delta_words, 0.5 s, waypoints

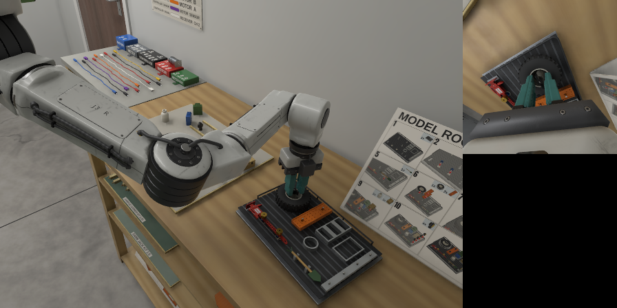R 185 577 623, 0 100 0, 96 0 27, 22. Base. Camera 649, 2 60 80, 100 -3 0

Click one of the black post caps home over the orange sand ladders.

R left 13 up 24 away 6 tipaway 0 open 4 B500501500
